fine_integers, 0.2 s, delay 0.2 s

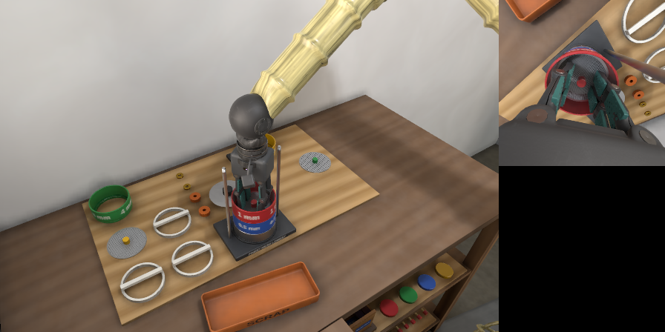R 713 -38 119, 0 0 -100, 100 7 0, 36. Base. Camera 424 496 748, 37 -66 -65, -88 -47 -3
71333,-3782,11857,-21458,-22933,-23,3557,0,0,0

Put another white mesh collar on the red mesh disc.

71315,-3764,18156,-21455,-22932,-21,3559,17,2,1
